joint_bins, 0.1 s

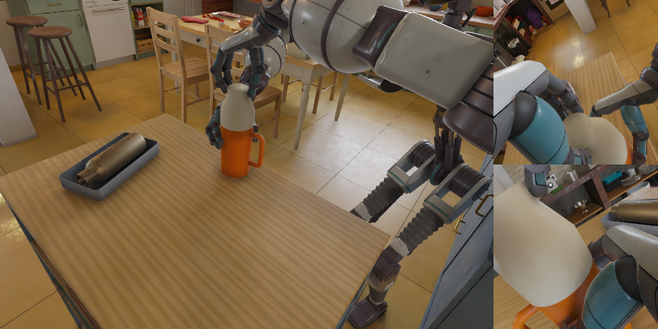R joints 105 84 -90 133 48 -15 102, 611 -187 114, 10 86 -50, 99 -12 0, 84, tips 21 7 153, 29 110 155, 5 112 155. L joints 138 22 -87 110 84 -65 41, 612 -186 270, 1 2 -100, -60 80 1, 49, tips 22 -22 153, 34 -92 155, 8 -92 154. Torso joints 379. Base. Camera 922 501 581, -36 -72 -60, -91 41 5

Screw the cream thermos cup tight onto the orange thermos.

128 128 128 128 128 128 128 148 128 128 128 128 128 128 128 128 128 120 127 135 121 145 128 87 74 128 128 128 128 128 128 128 128 128 128 128 128 128
